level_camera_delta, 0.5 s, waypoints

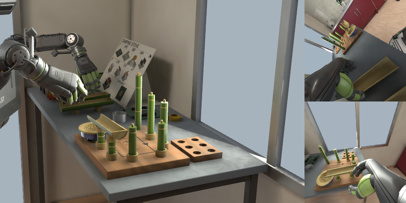R -230 335 1234, 1 77 64, 100 0 -1, 34, tips 15 22 125, 24 71 126, 6 71 126, -10 40 66, -21 39 59. L -269 476 1891, 19 98 9, -40 0 91, 71, tips 14 -4 125, 21 -90 126, 4 -89 125, -13 -90 121, -28 -91 109. Base. Camera 582, 1 27 96, 100 -2 0

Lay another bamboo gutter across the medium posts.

R500500500t500500500i500500500m499500500r500500500l500500500 L495558498499499501501t500500500i500499500m500500500r500500500l500499500 B500500500
